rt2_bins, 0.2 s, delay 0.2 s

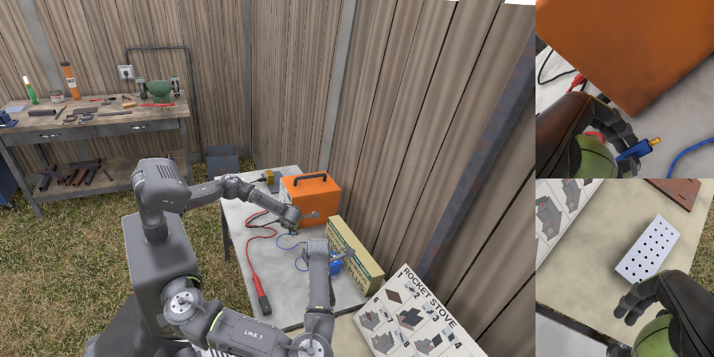R 452 -264 191, 17 36 -92, -21 -90 -39, 27, tips 14 25 124, 24 68 126, 6 67 125, -10 40 66, -22 39 59. L 599 136 75, 9 -5 -99, -36 -93 2, 9, tips 15 -35 124, 23 -59 125, 6 -59 126, -9 -40 59, -21 -39 54. Base. Camera 15 -667 1047, 40 73 -56, 89 -46 3

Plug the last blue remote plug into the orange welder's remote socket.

0 128 128 128 128 128 128 183 128 128 128 128 128 128 128 128 128 128 128 128 128 128 128 103 157 137 111 133 137 255 128 128 128 128 128 128 128 128 128 128 127 127 128 127 126 128 128 128
